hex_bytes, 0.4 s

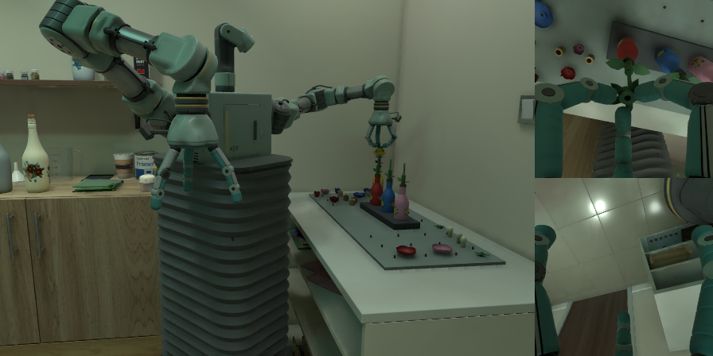R -136 171 738, 0 100 0, 65 0 76, 142, tips 0 -82 147, 71 41 147, -71 41 147. L 453 180 1635, 0 100 0, 80 0 -59, 21, tips 0 21 132, 14 -9 132, -15 -9 132. Base. Camera 451, 0 19 98, 100 -1 0

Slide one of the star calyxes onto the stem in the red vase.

8008008008008008000008008008008008008008008008007D27FB80D800800800E358007F27FA8008008007FA7FD80D800800800
